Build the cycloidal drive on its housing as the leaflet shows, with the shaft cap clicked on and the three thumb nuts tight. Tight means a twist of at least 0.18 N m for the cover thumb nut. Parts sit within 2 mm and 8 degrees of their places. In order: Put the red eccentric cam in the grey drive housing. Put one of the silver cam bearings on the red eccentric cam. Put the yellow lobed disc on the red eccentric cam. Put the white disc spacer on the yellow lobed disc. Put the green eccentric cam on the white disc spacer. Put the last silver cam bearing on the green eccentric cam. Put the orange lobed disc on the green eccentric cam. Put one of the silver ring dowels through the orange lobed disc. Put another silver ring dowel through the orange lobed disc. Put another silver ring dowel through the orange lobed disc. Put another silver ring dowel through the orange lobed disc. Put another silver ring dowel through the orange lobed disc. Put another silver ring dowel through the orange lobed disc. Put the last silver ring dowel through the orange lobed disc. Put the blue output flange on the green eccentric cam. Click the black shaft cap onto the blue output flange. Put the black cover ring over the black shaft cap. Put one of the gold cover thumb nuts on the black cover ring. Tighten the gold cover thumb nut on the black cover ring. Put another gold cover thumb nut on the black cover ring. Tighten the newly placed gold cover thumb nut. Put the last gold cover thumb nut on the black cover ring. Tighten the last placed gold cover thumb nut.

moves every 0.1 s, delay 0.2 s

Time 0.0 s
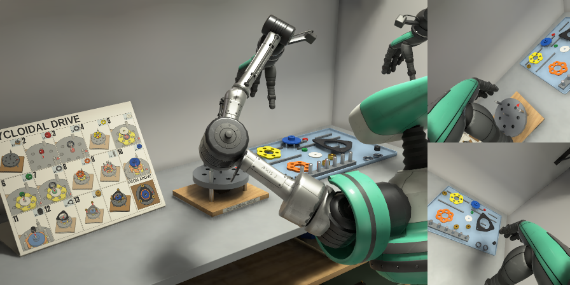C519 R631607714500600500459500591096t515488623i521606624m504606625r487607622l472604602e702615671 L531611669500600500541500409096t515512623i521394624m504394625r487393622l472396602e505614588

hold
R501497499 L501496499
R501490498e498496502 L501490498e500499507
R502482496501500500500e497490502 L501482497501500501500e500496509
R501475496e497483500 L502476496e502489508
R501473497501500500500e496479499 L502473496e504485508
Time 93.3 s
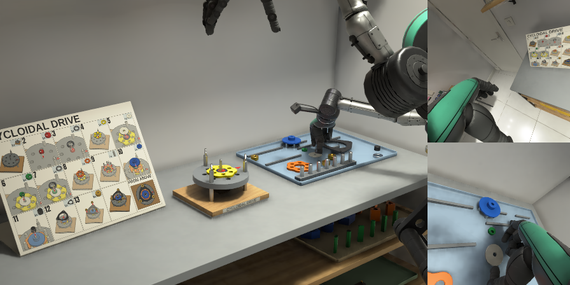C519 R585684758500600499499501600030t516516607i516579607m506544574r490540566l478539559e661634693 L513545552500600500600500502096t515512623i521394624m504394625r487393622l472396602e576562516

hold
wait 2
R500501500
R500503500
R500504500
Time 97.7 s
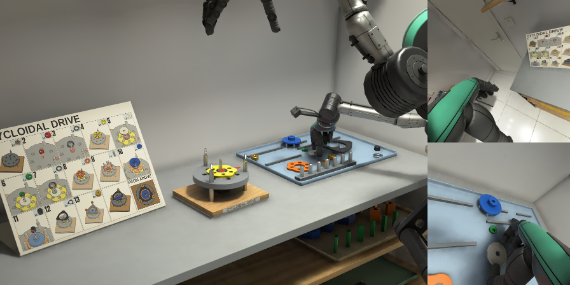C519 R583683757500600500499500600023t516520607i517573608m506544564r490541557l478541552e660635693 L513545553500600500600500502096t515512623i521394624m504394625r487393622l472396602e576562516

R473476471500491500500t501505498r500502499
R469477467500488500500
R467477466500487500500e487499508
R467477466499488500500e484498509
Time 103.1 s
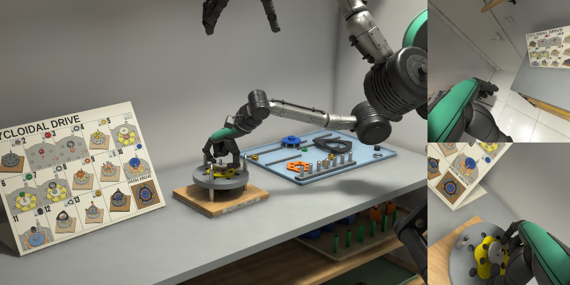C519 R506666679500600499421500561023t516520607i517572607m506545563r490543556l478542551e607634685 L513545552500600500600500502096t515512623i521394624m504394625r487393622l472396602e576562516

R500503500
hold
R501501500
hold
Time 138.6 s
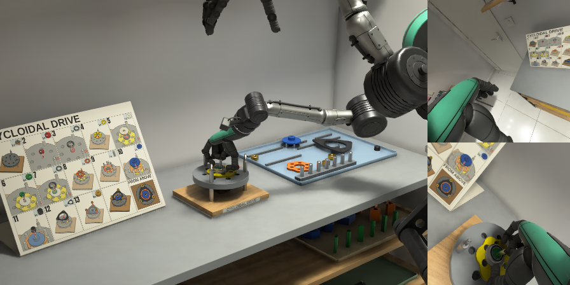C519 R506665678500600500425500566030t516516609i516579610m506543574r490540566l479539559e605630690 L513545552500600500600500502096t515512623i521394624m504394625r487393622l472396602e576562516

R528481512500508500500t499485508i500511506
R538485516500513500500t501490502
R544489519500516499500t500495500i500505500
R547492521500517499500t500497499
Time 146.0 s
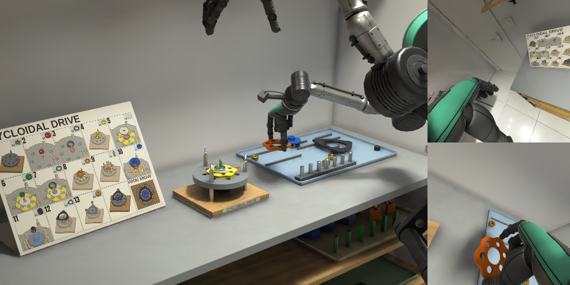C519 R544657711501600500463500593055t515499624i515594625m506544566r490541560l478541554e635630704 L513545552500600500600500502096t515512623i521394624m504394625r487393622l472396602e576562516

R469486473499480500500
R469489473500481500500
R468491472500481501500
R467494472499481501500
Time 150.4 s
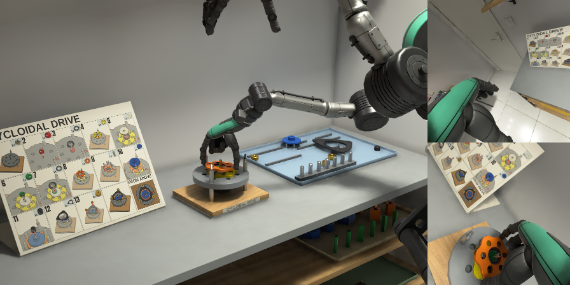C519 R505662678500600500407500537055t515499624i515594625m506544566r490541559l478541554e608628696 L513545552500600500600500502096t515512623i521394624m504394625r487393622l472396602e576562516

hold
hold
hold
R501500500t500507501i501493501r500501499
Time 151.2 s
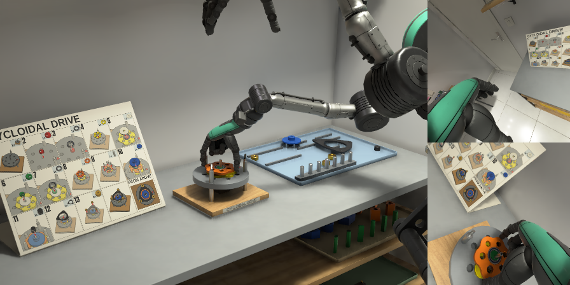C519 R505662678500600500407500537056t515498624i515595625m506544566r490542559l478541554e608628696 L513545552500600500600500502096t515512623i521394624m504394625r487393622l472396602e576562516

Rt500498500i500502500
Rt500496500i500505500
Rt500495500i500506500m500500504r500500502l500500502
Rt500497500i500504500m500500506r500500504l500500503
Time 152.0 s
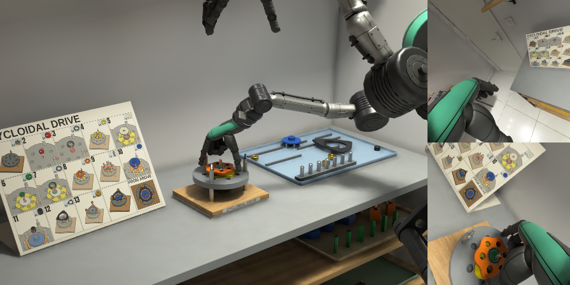C519 R505662678500600500407500537065t515492624i515602625m506543573r490541564l478541557e608628696 L513545552500600500600500502096t515512623i521394624m504394625r487393622l472396602e576562516

R501485500
R500479500l501499502
R500476500
R500479500l500499500
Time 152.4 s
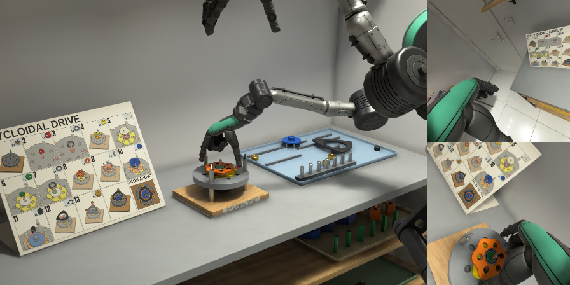C519 R505657678500600500407500537065t515492624i515601625m506543574r490541565l478540559e607627696 L513545552500600500600500502096t515512623i521394624m504394625r487393622l472396602e576562517

R500486500r500500501l500499500
hold
hold
hold
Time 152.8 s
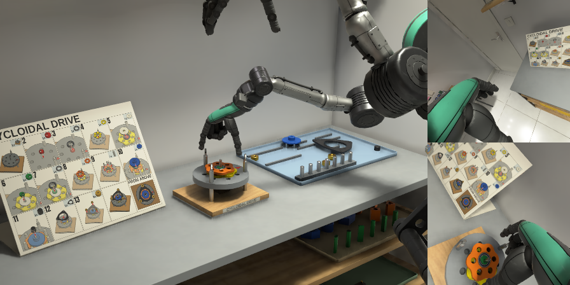C519 R505650677500600500407500537065t515492624i515601625m506543574r490541566l479539559e605626697 L513545552500600500600500502096t515512623i521394624m504394625r487393622l472396602e576562516

hold
Rt500499500i500501500
Rt500498500i500503500
Rt500496499i500504499
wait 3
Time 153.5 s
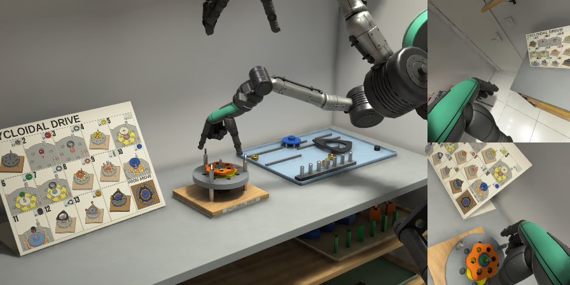C519 R505651678500600500407500537069t515490624i515604624m506543574r490541566l479539560e605626697 L513545552500600500600500502096t515512623i521394624m504394625r487393622l472396602e576562516

hold
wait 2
R507498503t500509501i500496501
R514497507t500514501i500490501
R521496511500499500500t500515501i500489501
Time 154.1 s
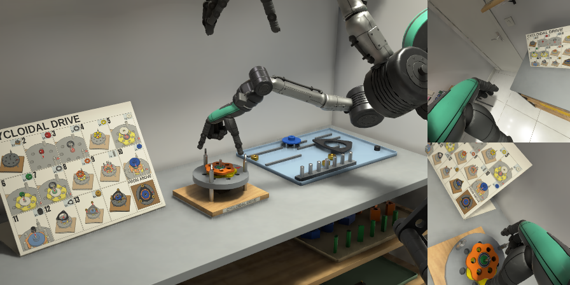C519 R506650678500600500407500537069t515490623i515604624m506543574r490541566l479539560e606626697 L513545552500600500600500502096t515512623i521394624m504394625r487393622l472396602e576562516

R528497513500497500500t500513500i500487500
R535497517500494500500t500513500i500487500
R541497520500492500500t500514500i500487500
R544500521500491499500t500514500i500487500
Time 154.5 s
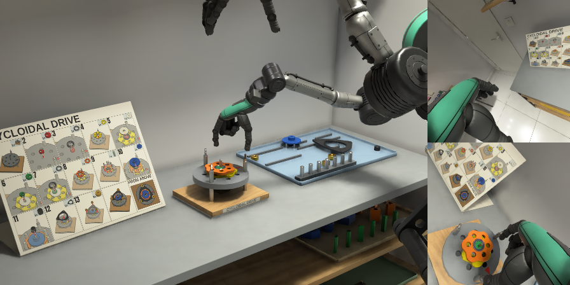C519 R517649684500600500406500533043t515508624i515588625m506543574r490541566l479539560e618625705 L513545552500600500600500502096t515512623i521394624m504394625r487393622l472396602e576562517

R545504521500490499500t500511500i500488500
R545508521500490499500t500509500i500488500
R544513521500490499500t500508500i500489500
R543518521500490499500t501502499i501495499m500500499r500500499
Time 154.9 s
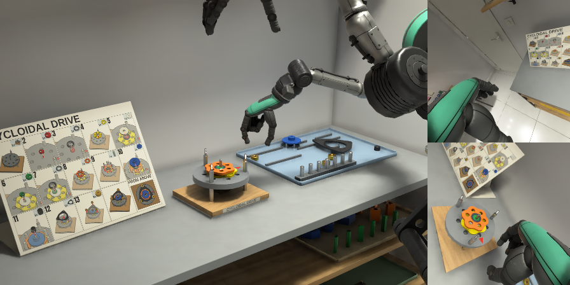C519 R536650693500600500402500520021t514522624i515573625m506543574r490541566l479539560e640620714 L513545553500600500600500502096t515512623i521394624m504394625r487393622l472396602e576562517

R541522521500490500500t501499500i500499500m499500500
R539524520500491500500t500499500i500501500
R537524519501491499500t501508499i501492499m500500499l500500499
R531523516501492499500t500501500i500499500m501500500r500500501l500501500
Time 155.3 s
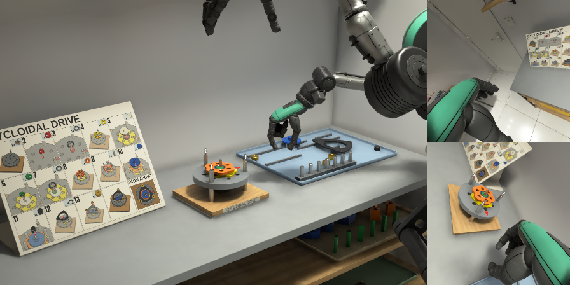C519 R554659702499600499400499505017t515524624i515568625m506543574r490541566l479539560e662618711 L513545552500600500600500502096t515512623i521394624m504394625r487393622l472396602e576562516

R525521513500494500500t500503500i500498500
R517517509500497500500t500509498i500492498m500500498r500500498l500500499
R511514506500499499500t500501500i500499500m499500500r499500500l500499500
R505508503t501507499i501494499m499500499r500500498l500500499
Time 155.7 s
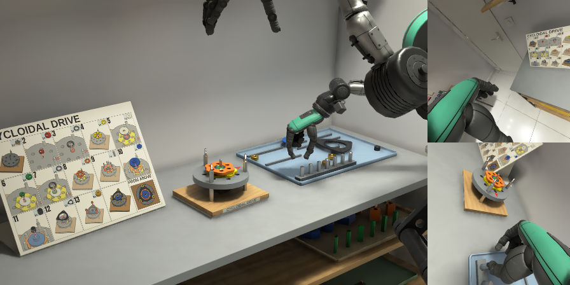C519 R565668707499600500400499496009t515529624i516564625m507543574r490541566l479540559e673616707 L513545552500600500600500502096t515512623i521394624m504394625r487393622l472396602e576562517

Rt499494502i499506502m500500502r500500501l500500501
R500500500
Ri499505501
Rt500498500
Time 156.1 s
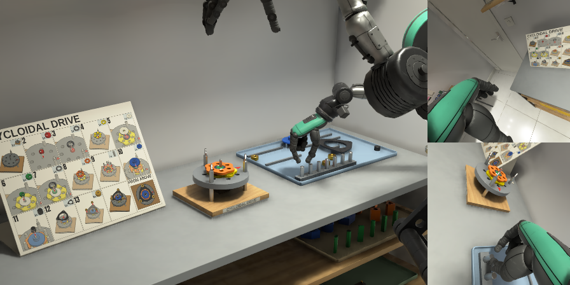C519 R567670708500600500400500496009t515530624i515564625m506543574r490540565l478539559e674616707 L513545552500600500600500502096t515512623i521394624m504394625r487393622l472396602e576562517

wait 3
R499503501
R499507502
R499509502
R500510500
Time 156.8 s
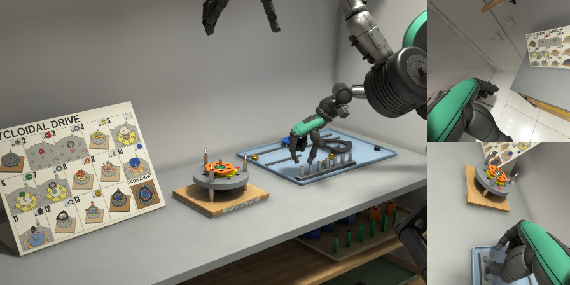C519 R567671708500600500400500496012t515528624i515565625m506543575r490540566l478539560e674616707 L513545552500600500600500502096t515512623i521394624m504394625r487393622l472396602e576562516

R500510500
R500509500
R500505500
hold
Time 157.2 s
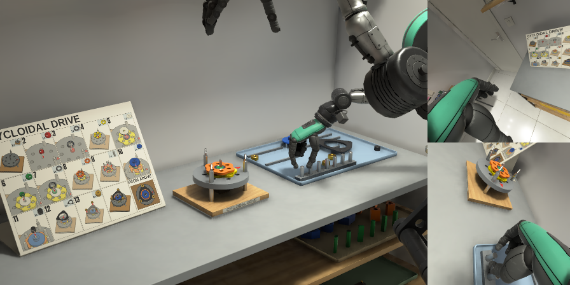C519 R566675709500600500400500496012t515528624i515565625m506543575r490540566l478539560e673617706 L513545552500600500600500502096t515512623i521394624m504394625r487393622l472396602e576562516

hold
Rt500504500i500497500
Rt500506500i500495500
hold
Rt500505500i500495500
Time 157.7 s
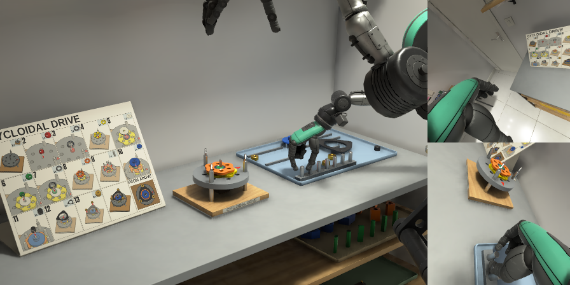C519 R566676709500600500400500496008t515531624i515563626m506543575r490540566l478539560e673617706 L513545552500600500600500502096t515512623i521394624m504394625r487393622l472396602e576562516

Rt500504500i501495500
Rt500504500i501495500
Rt500501499i500498499
Rt501506498i501495498m500500498r500500499l501500499
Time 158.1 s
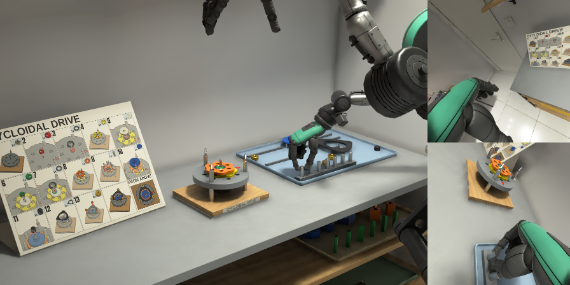C519 R566676709500600500400500496001t515535625i516559626m506543575r490540566l478539560e673617706 L513545552500600500600500502096t515512623i521394624m504394625r487393622l472396602e576562517

Rt501509497i501491497m500500497r500500497l501500497
R500500500i501492497
Rm500500497r500500497
Rm500500497r500500497l501500497
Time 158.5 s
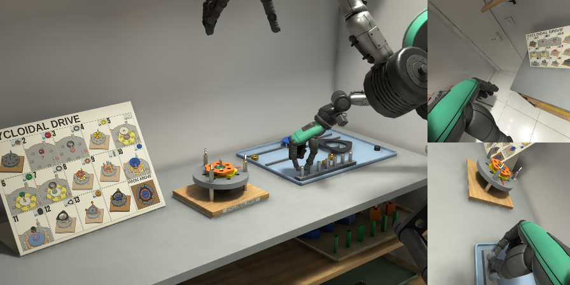C519 R566676709500600500400500496000t515535624i516558625m506543572r490540563l479539557e673617706 L513545552500600500600500502096t515512623i521394624m504394625r487393622l472396602e576562517

Rm500500497
R500498500m500500497r500500497
R500491500t501509497m500500497r500500497l500500498
R499483499500499500500
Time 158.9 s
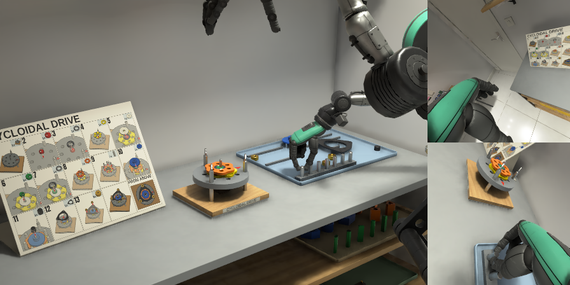C519 R566676709500600500400500496000t515535624i516558625m507544569r491540560l479539555e673617706 L513545552500600500600500502096t515512623i521394624m504394625r487393622l472396602e576562517

R492476496500496500500m500500497r499501497l500501498
R481471493500494500500
R469469489500490500500
R459470486500487500500t501508498i501492498m500501498r500501499l500501499
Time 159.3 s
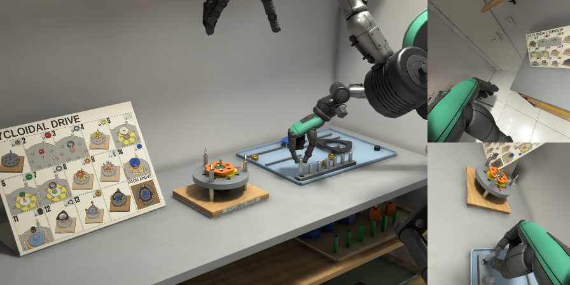C519 R563667707500600500400500491000t515536624i516558625m507544565r490541557l479540552e670615710 L513544552500600500600500502096t515512623i521394624m504394625r487393622l472396602e576562516

R454472484500485500500
R453474484500485500500
R457479485500487500500m500500499r500501499l500501499
R461484486500489501500e454470516
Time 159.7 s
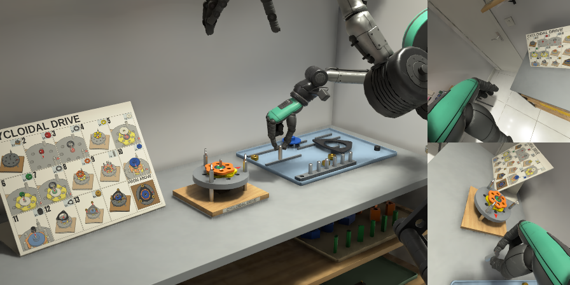C519 R544655701501600500404501471001t515536624i516558626m507545564r490542557l478541551e649608721 L513545553500600500600500502096t515512623i521394624m504394625r487393622l472396602e576562516

R464488489499490501500e459479508
R465491492499491501500e462506494
R464494490499491501500e462528482
R461497486500489501500e457529476
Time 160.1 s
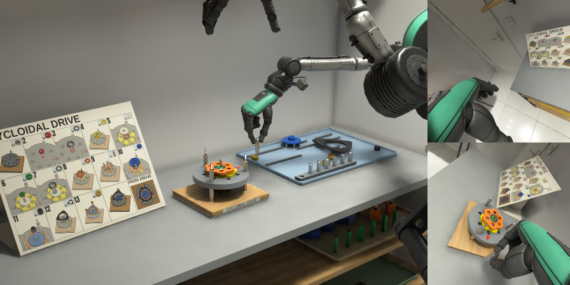C519 R528650696501600500410501456001t515536624i516558626m507545563r490542556l478542551e630602724 L513545552500600500600500502096t515512623i521394624m504394625r487393622l472396602e576562516

R455500484500487501500
R451502483500487501500
R455504484500488501500
R463506487501490501500
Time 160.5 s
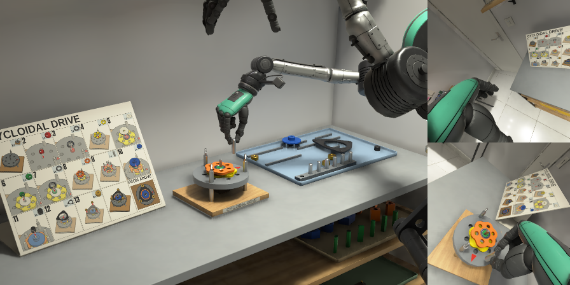C519 R509650690501600499419500441001t515536624i516558626m507545563r490542556l478542551e609611713 L513545553500600500600500502096t515512623i521394624m504394625r487393622l472396602e576562517

R474508491501494501500
R485508495
R494506498500499501500
hold
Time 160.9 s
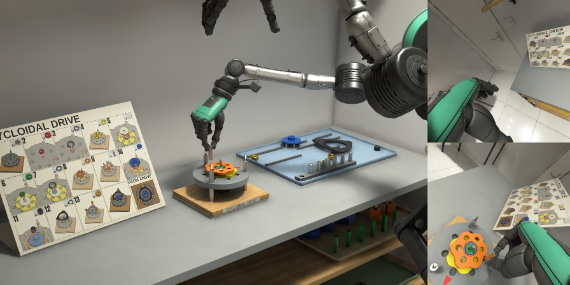C519 R497653685501600500426500433001t515536624i516558626m507545563r490542556l478542551e596611703 L513545552500600500600500502096t515512623i521394624m504394625r487393622l472396602e576562516

hold
hold
R500500501500501500500
hold
hold
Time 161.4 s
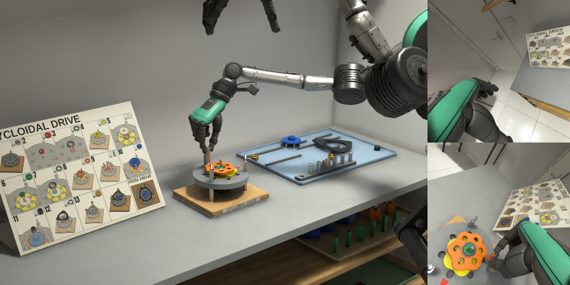C519 R497653685500600500427500432001t515536624i516558626m507545563r490542556l478542551e595611703 L513545552500600500600500502096t515512623i521394624m504394625r487393622l472396602e576562516

hold
R500500499
R499501499
R499502499
R499503500
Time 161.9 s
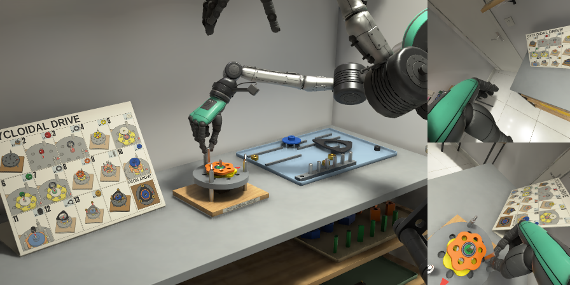C519 R497654685500600500426500433001t515536624i516558626m507545563r490542556l478542551e595611702 L513545552500600500600500502096t515512623i521394624m504394625r487393622l472396602e576562516

R500503500
R501504499
R501505499
R501505500
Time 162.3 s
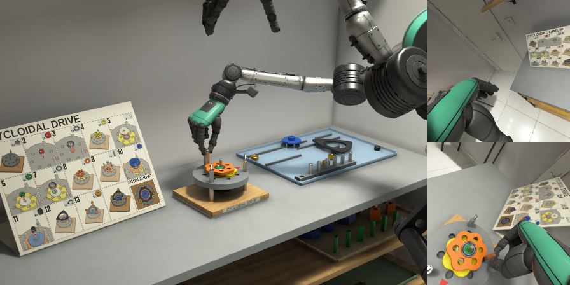C519 R496655685500600500426500433001t515536624i516558626m507545563r490542556l478542551e595612702 L513545552500600500600500502096t515512623i521394624m504394625r487393622l472396602e576562516

R501504500
R500504500
R500504500
R499503500
